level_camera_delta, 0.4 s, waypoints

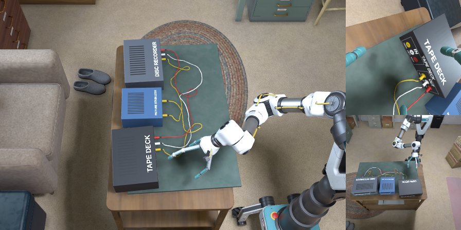R 95 1601 701, -56 83 -6, -53 -30 79, 160, tips 0 -87 199, 75 43 200, -75 43 199. Base. Camera 1785, 2 86 50, 100 -2 0

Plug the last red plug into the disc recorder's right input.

R567519651500502492501i500500500m500500500 B500500500
